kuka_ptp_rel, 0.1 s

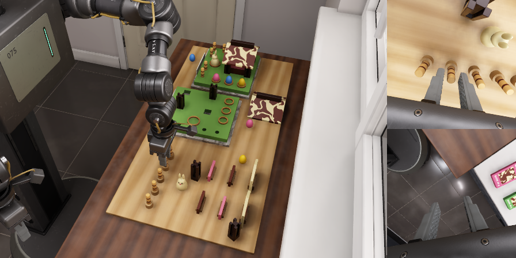R joints 143 67 -130 139 -83 20 -94, 339 -415 210, 0 0 -100, 94 -34 0, 40. L joints 99 -5 -113 80 -68 13 -2, 524 -8 64, 0 0 -100, 4 -100 0, 25. Torso joints 748. Camera 857 -702 1006, -22 65 -73, 94 33 0

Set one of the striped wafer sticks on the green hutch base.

L: PTP_REL {A1 -0.16, A2 -0.09, A3 -0.08, A4 -0.15, A5 0.07, A6 -0.08, A7 -0.04}
L: GRIP(11.6)
